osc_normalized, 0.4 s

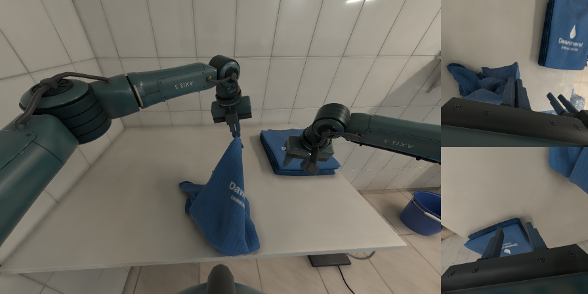R 506 -244 969, 36 -1 -93, 14 99 4, 46. L 573 -52 1048, 22 -22 -95, -9 -98 20, 4. Base. Head 0 36. Camera 117 0 1322, 81 0 -59, 0 -100 0

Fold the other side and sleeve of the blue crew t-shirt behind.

[-0.159, 0.091, 0.022, 0.128, -0.027, -0.239, 0.17, 0.023, -0.004, 0.029, -0.008, 0.013, 0.045, 0.98, 0.000, 0.000, 0.000, 0.000, 0.000]
